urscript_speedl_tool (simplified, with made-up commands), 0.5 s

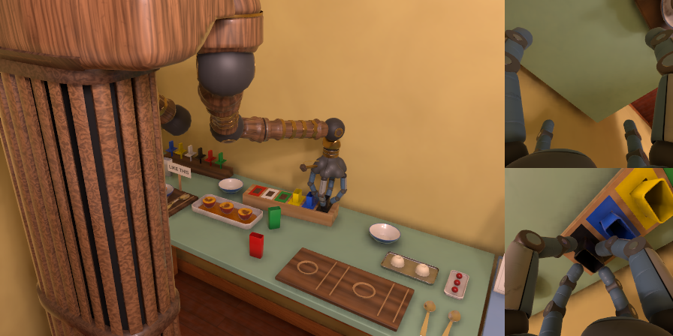R 294 804 1419, -1 100 0, 43 1 90, 54, tips 0 -37 179, 27 0 178, 0 37 179, -26 0 179. L -552 747 1694, 0 100 0, 86 0 -51, 195, tips 0 110 179, 110 0 179, 0 -110 179, -110 0 179. Base. Camera 898, 0 43 90, 100 -1 0

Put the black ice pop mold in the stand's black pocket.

right: speedl(in_tool([0.002, -0.002, -0.030, 0.00, 0.00, 0.01]), a=5)
right: rq_move(184)
right: set_thumb([0.000, 0.000, 0.000])
right: set_index([-0.001, -0.001, 0.002])
right: set_middle([0.000, 0.000, 0.000])
right: set_ring([0.000, 0.000, 0.000])
left: speedl(in_tool([0.000, 0.000, 0.000, 0.00, 0.00, 0.00]), a=5)
left: rq_move(0)
left: set_thumb([0.000, 0.000, 0.000])
left: set_index([0.000, 0.000, 0.000])
left: set_middle([0.000, 0.000, 0.000])
left: set_ring([0.000, 0.000, 0.000])
set_base([0.000, 0.000, 0.000])
